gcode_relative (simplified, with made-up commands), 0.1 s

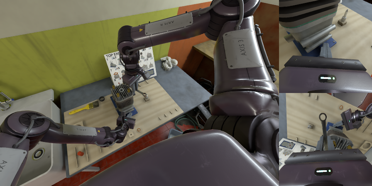R 474 -200 1043, -3 -4 -100, -41 91 -2, 13. L 447 -141 818, 63 -56 -53, -66 -75 1, 0. Base. Head -28 52. Camera 117 -42 1500, 54 -29 -79, -47 -88 0

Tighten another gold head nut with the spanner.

T1 G91 G1 X-0.3 Y2.1 Z0.0 A-0.1 B0.0 C-1.1 S0.0
